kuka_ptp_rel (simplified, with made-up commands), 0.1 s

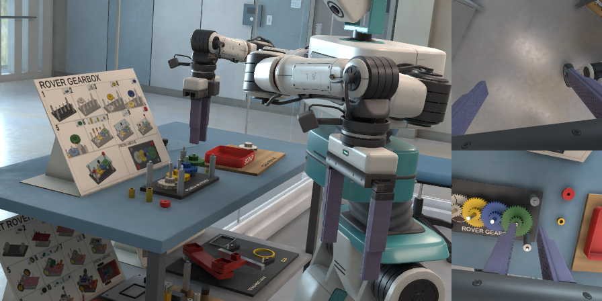R joints 79 79 -70 126 -86 99 -94, 344 -342 966, 0 0 -100, -64 -77 0, 34. L joints 95 -7 82 109 83 97 77, 314 517 994, 0 0 -100, 0 -100 0, 128. Torso joints 361. Base. Camera 757 1340 1351, -27 -93 -23, -96 26 8

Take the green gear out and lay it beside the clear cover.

R: PTP_REL {A1 0.67, A2 -0.57, A3 -1.62, A4 -0.21, A5 -0.49, A6 -0.81, A7 0.36}
L: PTP_REL {A1 0.08, A2 -0.04, A3 -0.11, A4 -0.04, A5 -0.13, A6 0.08, A7 0.05}
SET_torso({t1 -1.0})
